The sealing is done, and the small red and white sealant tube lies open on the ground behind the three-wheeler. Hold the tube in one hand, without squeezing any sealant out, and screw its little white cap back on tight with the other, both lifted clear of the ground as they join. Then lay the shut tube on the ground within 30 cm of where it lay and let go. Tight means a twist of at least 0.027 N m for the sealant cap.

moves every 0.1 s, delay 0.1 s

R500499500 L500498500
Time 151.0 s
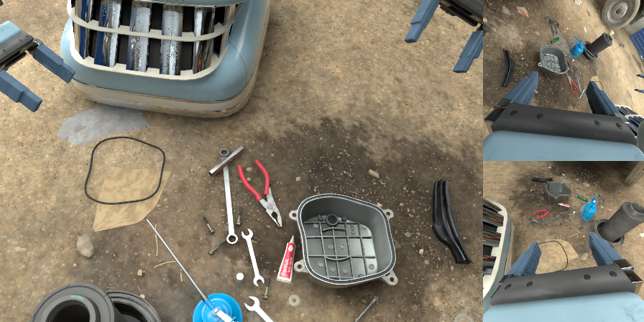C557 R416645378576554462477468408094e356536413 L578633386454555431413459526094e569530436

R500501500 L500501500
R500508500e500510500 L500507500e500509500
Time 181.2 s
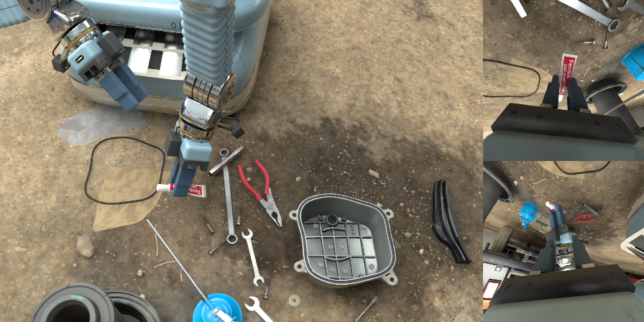C557 R449658382560565454521543588034e343646434 L465693355472588462531471410020e485561378

L503514490513488483500e456510512
L503517493511490485500e469517505
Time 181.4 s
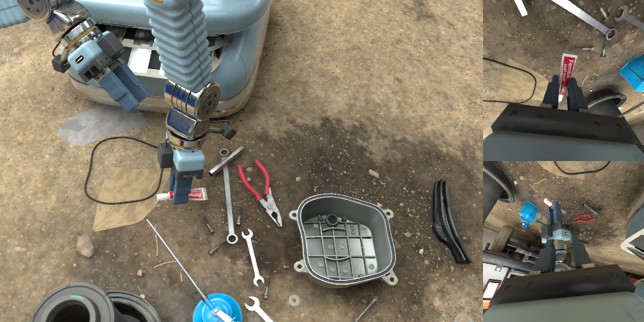C557 R449658382560565454521543588034e343646434 L465695352484594469536476410020e473561381

L502520495509492489500
L502521497506496493500
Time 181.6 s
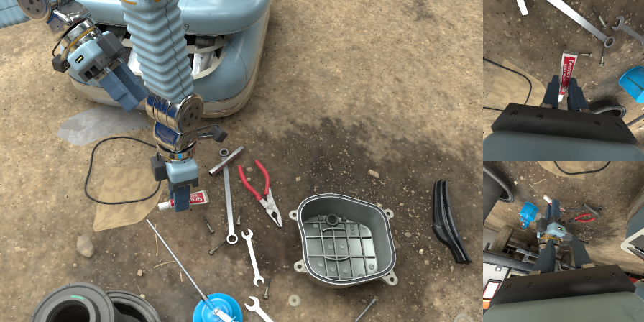C557 R449658382560565454521543588034e343646434 L465699350496597476540480411020e467564383

L501521499503498496500
L501518500
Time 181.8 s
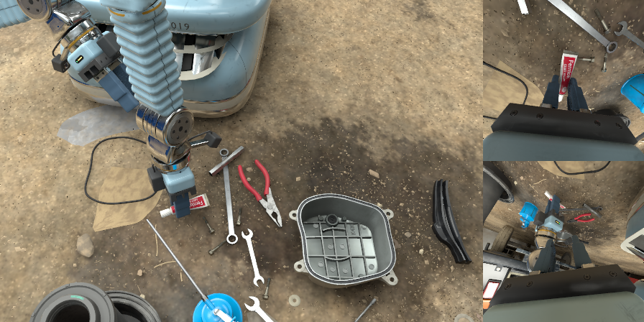C557 R449658382560565454521543588034e343646434 L465703350502598480543482411020e464568382

L501513501
L501507500
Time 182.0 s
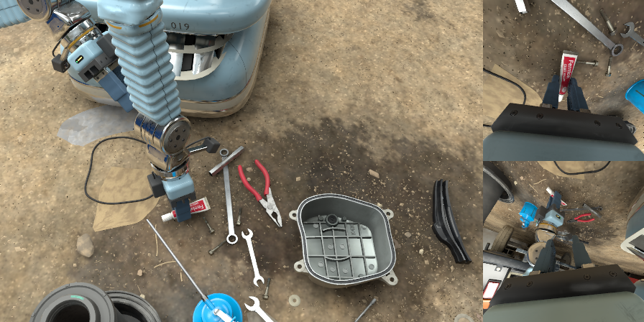C557 R449658382560565454521543588034e343646434 L465707350504598482543482411020e463572381

L500503500499500500514
L500501500
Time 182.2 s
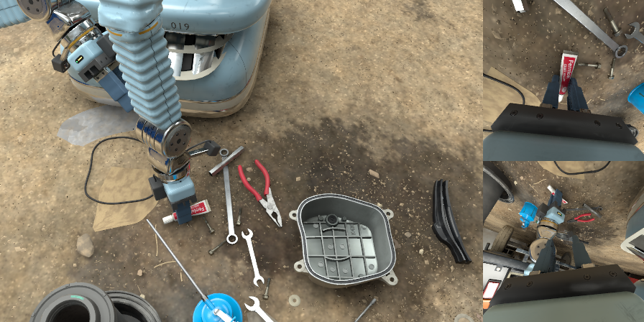C557 R449658382560565454521543588034e343646434 L465709350504598481543482411020e462574381

hold
hold
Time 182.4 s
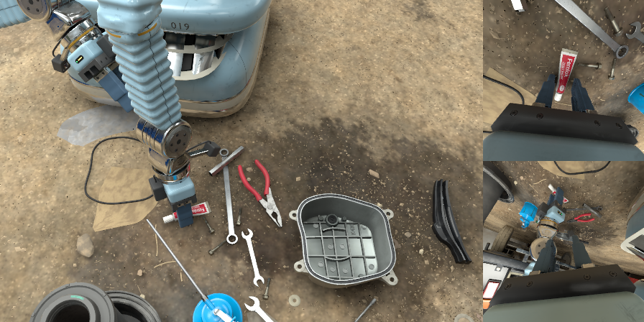C557 R449658382560565454521543588034e343646434 L465710350504598481543481412034e461574381

hold
L500497500
L500494501
L499485500499500501500
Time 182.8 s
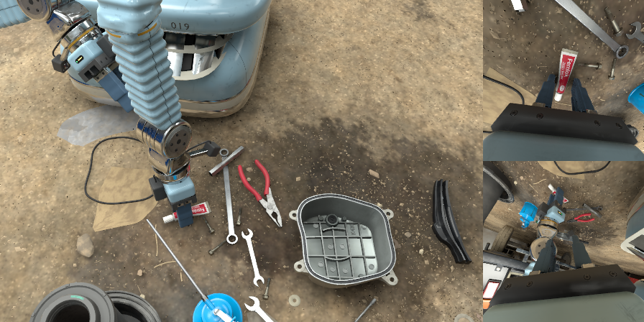C557 R449658382560565454521543588034e343646434 L465710350504598481543481412034e462574381

L499477499498500501500
L497466495494501502500
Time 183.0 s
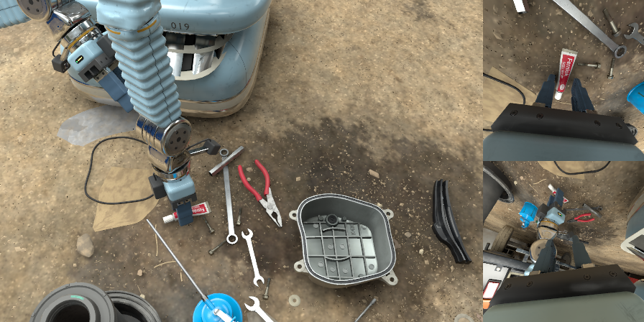C557 R449658382560565454521543588034e343646434 L465708350503598481543481412034e462572382

L495457492490501503500
L494451489487501504500
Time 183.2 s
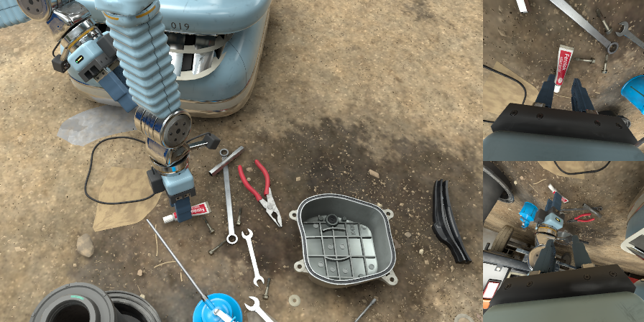C557 R449658382560565454521543588034e343646434 L465702349502597477543479412034e462567384

L493450487486501505500
L494458489488501504500
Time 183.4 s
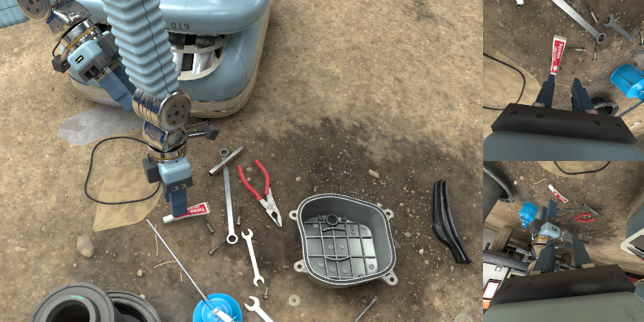C557 R449658382560565454521543588034e343646434 L464692347499595469543472414034e460560388

L496470492491501503500
L497483495495501502500
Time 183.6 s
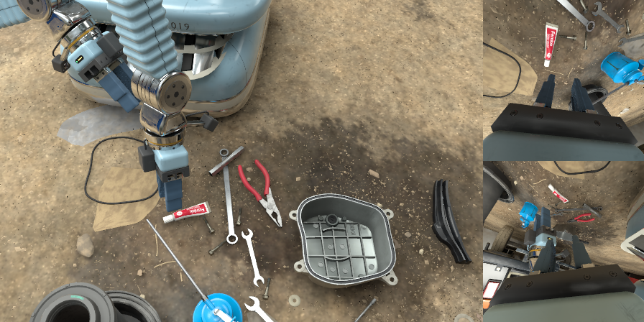C557 R449658382560565454521543588034e343646434 L463683345496592461543466416034e458553393

L499492498
L500497500499500500500
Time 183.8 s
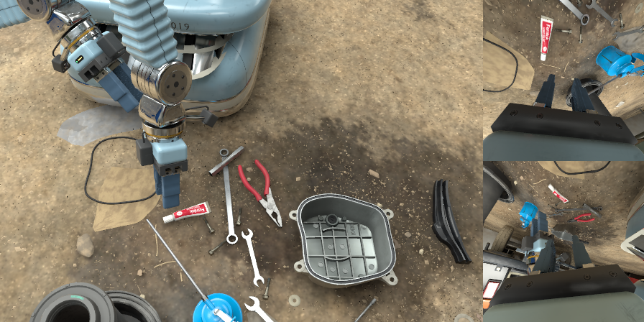C557 R449658382560565454521543588034e343646434 L462680344494590457543463417034e458551395

hold
L500499500
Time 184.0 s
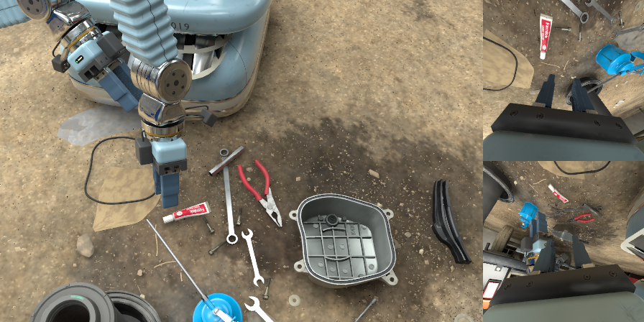C557 R449658382560565454521543588034e343646434 L462679344494590457543463418034e458551395

hold
hold
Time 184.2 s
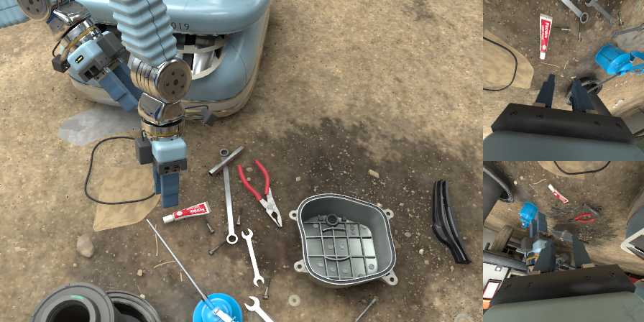C557 R449658382560565454521543588034e343646434 L462679344494590456543463418034e457551396

hold
hold
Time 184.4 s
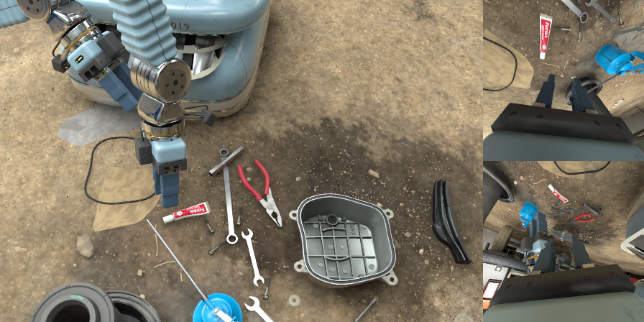C557 R449658382560565454521543588034e343646434 L462679344494590456543463418034e457551396

hold
hold
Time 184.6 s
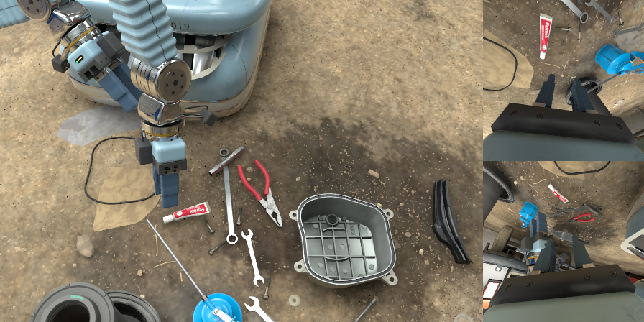C557 R449658382560565454521543588034e343646434 L462679344494590456543463418034e457551396

hold
hold
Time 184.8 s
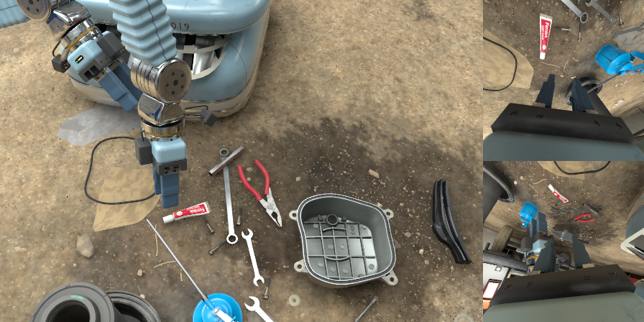C557 R449658382560565454521543588034e343646434 L462679344494590456543463418034e457551396

done
